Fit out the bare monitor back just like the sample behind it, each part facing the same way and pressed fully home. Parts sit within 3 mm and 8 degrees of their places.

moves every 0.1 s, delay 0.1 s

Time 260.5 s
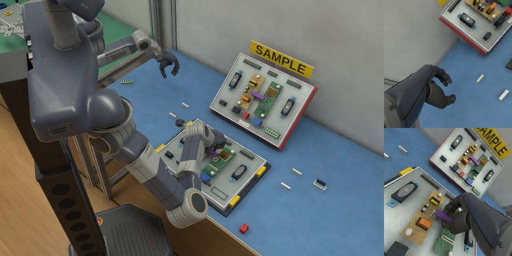C547 R522775477500600500562500579012t515533624i524560625m507559625r490542556l478542551e500719377 L477757575500600500416500446029t515475625i523431625m507431626r490460566l479461559e382726538

hold
R500500500
hold
R499501500501501500500
R499501499501502500500
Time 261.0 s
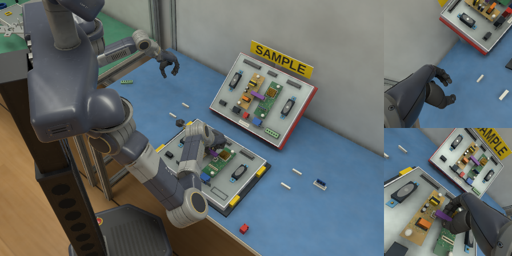C547 R522776477500600500562500579012t515533624i524560625m507559625r490542556l478542551e500719377 L477757575500600500416500446029t515475625i523431625m507431626r490460566l479461559e382726538

R499501499500502500500
R500501499500502500500
R500502499
R499503499
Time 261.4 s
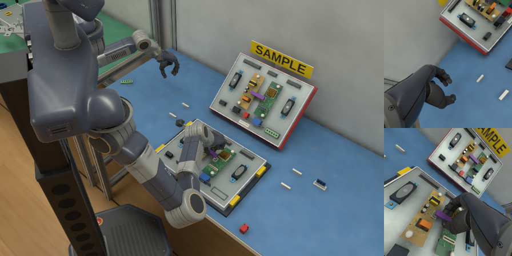C547 R522777477500600500564500577012t515533624i524560625m507559625r490542556l478542551e499720378 L477757575500600500416500446029t515475625i523431625m507431626r490460566l479461559e382726538

R499503500
R499503499
R499503499
R500504499
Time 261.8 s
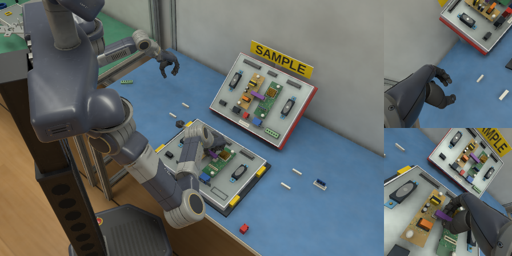C547 R522778477500600500564500577012t515533624i524560625m507559625r490542556l478542551e499721378 L477757575500600500416500446029t515475625i523431625m507431626r490460566l479461559e382726538

R500503499
R499501499
hold
Rt502510497i498495498r500501499
hold
R499503499t502517494i498492497m499493497r500501501
